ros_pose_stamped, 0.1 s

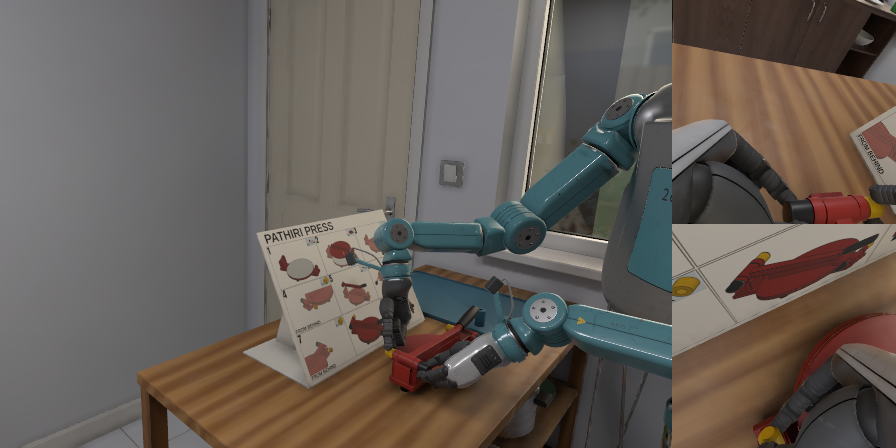R 529 -181 63, 29 80 -53, -44 -38 -82, 4, tips 16 34 124, 16 61 125, 7 45 62. L 483 -108 58, 36 -76 -54, -73 -59 34, 6, tips 15 -32 124, 15 -61 126, 7 -45 63. Base. Camera 784 576 466, -18 -96 -21, -98 17 4
right_pose: {position: {x: 0.5291, y: -0.1814, z: 0.0630}, orientation: {x: -0.830, y: 0.274, z: -0.017, w: 0.486}}
right_gripper: {position: 0.0037}
right_thumb: {thumb_x: 0.0159, thumb_y: 0.0341, thumb_z: 0.1238}
right_index: {index_x: 0.0155, index_y: 0.0609, index_z: 0.1248}
right_middle: {middle_x: 0.0065, middle_y: 0.0446, middle_z: 0.0623}
left_pose: {position: {x: 0.4828, y: -0.1084, z: 0.0581}, orientation: {x: 0.822, y: -0.304, z: 0.345, w: 0.336}}
left_gripper: {position: 0.0058}
left_thumb: {thumb_x: 0.0151, thumb_y: -0.0322, thumb_z: 0.1241}
left_index: {index_x: 0.0154, index_y: -0.0610, index_z: 0.1256}
left_middle: {middle_x: 0.0067, middle_y: -0.0450, middle_z: 0.0626}
base: {forward: 0.0000, left: 0.0000, turn_left: 0.000}

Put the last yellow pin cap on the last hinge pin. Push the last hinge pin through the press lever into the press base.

right_pose: {position: {x: 0.5293, y: -0.1815, z: 0.0631}, orientation: {x: -0.829, y: 0.274, z: -0.016, w: 0.487}}
right_gripper: {position: 0.0000}
right_thumb: {thumb_x: 0.0159, thumb_y: 0.0401, thumb_z: 0.1218}
right_index: {index_x: 0.0165, index_y: 0.0539, index_z: 0.1228}
right_middle: {middle_x: 0.0065, middle_y: 0.0447, middle_z: 0.0623}
left_pose: {position: {x: 0.4829, y: -0.1084, z: 0.0582}, orientation: {x: 0.822, y: -0.304, z: 0.346, w: 0.336}}
left_gripper: {position: 0.0000}
left_thumb: {thumb_x: 0.0151, thumb_y: -0.0402, thumb_z: 0.1221}
left_index: {index_x: 0.0164, index_y: -0.0540, index_z: 0.1236}
left_middle: {middle_x: 0.0067, middle_y: -0.0450, middle_z: 0.0624}
base: {forward: 0.0001, left: 0.0000, turn_left: 0.000}
